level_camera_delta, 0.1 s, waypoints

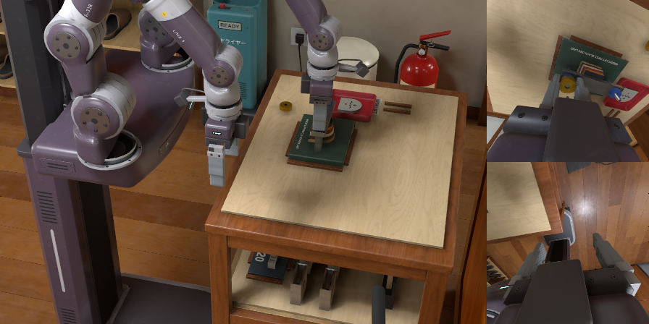R -45 968 1284, -1 100 0, -25 0 -97, 94. L 167 1047 1555, 0 100 0, 13 0 99, 31. Base. Camera 1162, -1 60 80, 100 1 0

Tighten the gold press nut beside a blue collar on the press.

R500500501500500499500 L500499501500441500502 B500500500
